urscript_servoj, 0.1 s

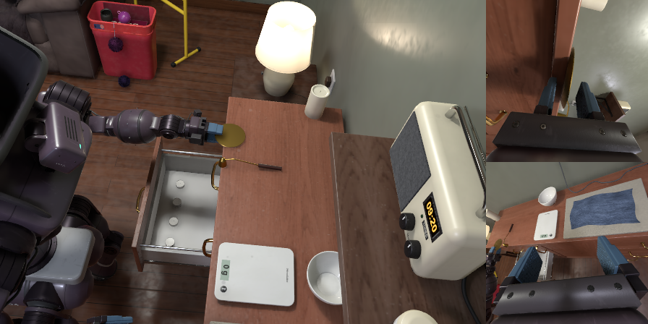R joints -2 72 79 144 -89 70 39, 505 -389 1105, 82 25 -52, 16 -96 -22, 94. L joints 13 29 18 125 21 -16 -78, 625 403 806, 100 -5 -1, 1 0 100, 36. Torso joints 84. Camera 659 -554 1945, 4 60 -80, 99 6 9
servoj([-0.0404, 1.2597, 1.3789, 2.5100, -1.5580, 1.2227, 0.6822]) # right
rq_move(0) # right
servoj([0.2221, 0.5057, 0.3149, 2.1809, 0.3579, -0.2761, -1.3690]) # left
rq_move(159) # left
set_torso([0.084])

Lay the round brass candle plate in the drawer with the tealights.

servoj([0.2218, 0.5062, 0.3149, 2.1798, 0.3581, -0.2740, -1.3689]) # left
rq_move(255) # left
